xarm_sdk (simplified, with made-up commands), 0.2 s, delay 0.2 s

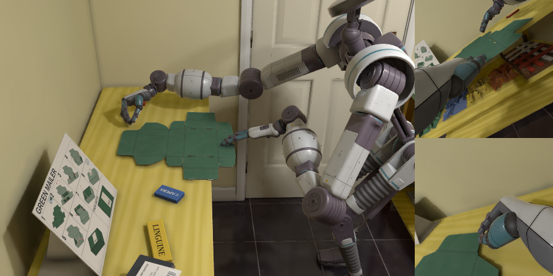R 1038 -167 846, 0 87 -49, 100 -1 -1, 0, tips 22 48 153, 30 66 155, 6 64 155. L 501 -12 755, 24 -1 -97, -97 4 -24, 36, tips 73 -128 92, 37 -177 119, 6 -191 124. Base. Camera 700 1724 1902, 0 -85 -52, -100 1 -1
right.set_servo_cartesian([1038.0, -167.4, 846.2, -179.2, -60.4, 88.8])
right.set_gripper_position(0)
right.move_thumb(21.8, 48.3, 153.4)
right.move_index(30.2, 66.2, 154.9)
right.move_middle(5.6, 64.2, 154.7)
left.set_servo_cartesian([500.9, -12.2, 754.9, -165.9, 0.0, -92.2])
left.set_gripper_position(258)
left.move_thumb(72.9, -127.6, 91.8)
left.move_index(37.5, -177.2, 119.1)
left.move_middle(6.2, -191.1, 123.8)
base.move(0.0, 0.0, 0.0)

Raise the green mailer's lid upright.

right.set_servo_cartesian([1038.7, -145.6, 842.8, -179.2, -60.3, 88.7])
right.move_thumb(23.7, 67.4, 146.7)
right.move_index(28.9, 52.9, 150.2)
right.move_middle(6.6, 59.0, 152.1)
left.set_servo_cartesian([502.3, -12.1, 741.0, -166.2, 0.0, -92.2])
left.set_gripper_position(253)
left.move_thumb(72.8, -127.8, 91.8)
left.move_index(37.6, -176.8, 119.9)
left.move_middle(6.2, -189.2, 126.7)
